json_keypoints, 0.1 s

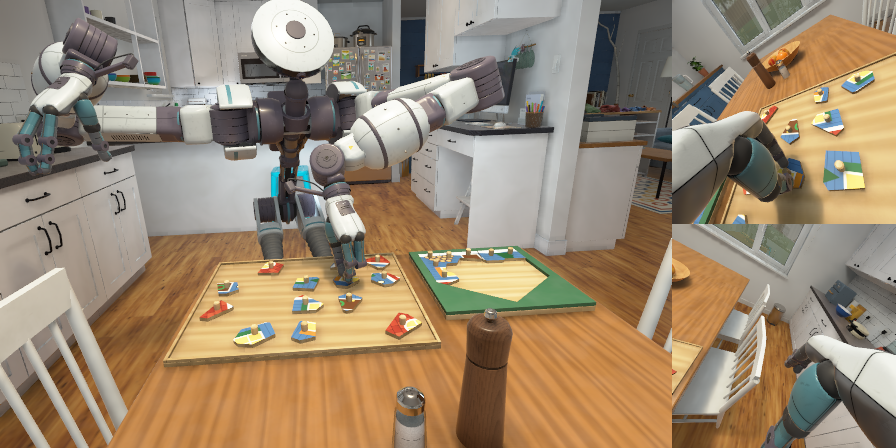R 519 -537 313, 0 0 -100, 82 -57 0, 119, tips 21 -14 152, 30 130 154, 6 130 155. L 667 -21 37, 0 0 -100, -99 -15 0, 2, tips 21 -43 153, 24 -75 155, 8 -54 92. Base. Camera 1424 -269 407, -91 28 -31, 30 95 -4
{"right": {"points": [518.8, -537.6, 432.8, 461.9, -497.7, 312.8, 576.2, -576.7, 312.7], "thumb": [21.3, -13.6, 151.9], "index": [29.9, 129.6, 153.6], "middle": [5.8, 130.3, 154.5]}, "left": {"points": [667.6, -21.2, 156.7, 656.5, -22.3, 36.8, 678.0, -19.1, 36.7], "thumb": [21.4, -42.8, 153.0], "index": [23.7, -75.5, 154.6], "middle": [8.2, -54.4, 92.4]}, "base": [0.0, 0.0, 0.000]}

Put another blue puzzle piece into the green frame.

{"right": {"points": [519.0, -537.6, 432.6, 462.0, -497.7, 312.7, 576.3, -576.7, 312.6], "thumb": [21.2, -13.5, 151.9]}, "left": {"points": [667.5, -21.2, 155.7, 657.1, -22.0, 35.8, 676.9, -19.1, 35.7], "thumb": [21.4, -41.9, 153.0], "index": [23.7, -71.5, 154.6], "middle": [8.1, -54.5, 91.8]}, "base": [0.1, 0.1, 0.000]}
